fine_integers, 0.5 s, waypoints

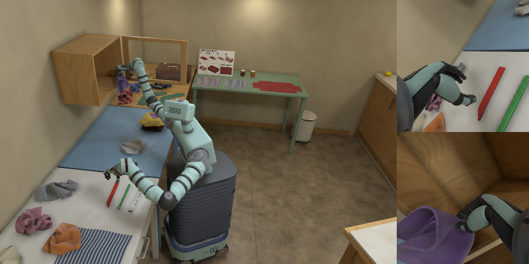R 386 -730 433, 35 -37 -86, 75 -44 50, 2, tips 6 28 104, 18 40 105, 4 45 107. L 561 82 142, 9 -11 -99, -66 74 -14, 42, tips 13 -12 105, 18 -67 105, 4 -67 105. Base. Camera 610 1334 1227, -34 -77 -54, -93 37 5
38635,-73012,43320,22967,12523,1854,157,566,2825,10393,1815,3950,10461,443,4533,10743,56127,8216,14198,-11000,28848,-2042,4204,1287,-1210,10464,1763,-6672,10509,356,-6676,10524,0,0,0

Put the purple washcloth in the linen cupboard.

46346,-77441,42762,22922,12488,1887,56,1459,4940,9658,1612,2884,9939,422,3429,10159,56116,8216,14208,-11001,28853,-2040,4223,1281,-1222,10465,1768,-6692,10522,345,-6728,10535,1,5,5
